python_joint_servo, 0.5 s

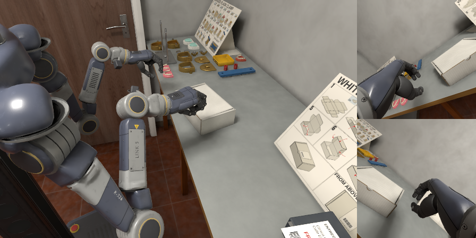R joints 40 35 -69 131 -8 -82 39, 492 -115 156, 57 3 -82, 82 4 58, 13, tips 16 36 122, 23 63 124, 6 63 124, -10 40 64, -21 39 57. L joints 14 19 -2 129 18 -83 -9, 495 215 146, 49 -7 -87, -86 11 -50, 26, tips 15 -26 125, 24 -67 125, 6 -67 125, -10 -40 66, -21 -39 60. Torso joints 532. Base. Camera 169 -624 598, 35 70 -62, 88 -47 -3
right.servo_j([0.690, 0.617, -1.201, 2.282, -0.142, -1.438, 0.685])
right.gripper.move(0.013)
right.move_thumb(0.016, 0.036, 0.122)
right.move_index(0.023, 0.063, 0.124)
right.move_middle(0.006, 0.063, 0.124)
right.move_ring(-0.010, 0.040, 0.064)
right.move_little(-0.021, 0.039, 0.057)
left.servo_j([0.250, 0.339, -0.040, 2.254, 0.323, -1.448, -0.163])
left.gripper.move(0.026)
left.move_thumb(0.015, -0.026, 0.125)
left.move_index(0.024, -0.067, 0.125)
left.move_middle(0.006, -0.067, 0.125)
left.move_ring(-0.010, -0.040, 0.066)
left.move_little(-0.021, -0.039, 0.060)
torso.move(0.532)
base.move(0.000, 0.000, 0.000)

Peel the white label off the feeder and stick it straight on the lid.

right.servo_j([0.704, 0.624, -1.189, 2.287, -0.118, -1.438, 0.673])
right.gripper.move(0.026)
right.move_thumb(0.015, 0.026, 0.124)
right.move_index(0.023, 0.068, 0.125)
right.move_middle(0.006, 0.067, 0.125)
right.move_ring(-0.010, 0.040, 0.066)
right.move_little(-0.021, 0.039, 0.060)
left.servo_j([0.249, 0.341, -0.041, 2.255, 0.321, -1.450, -0.161])
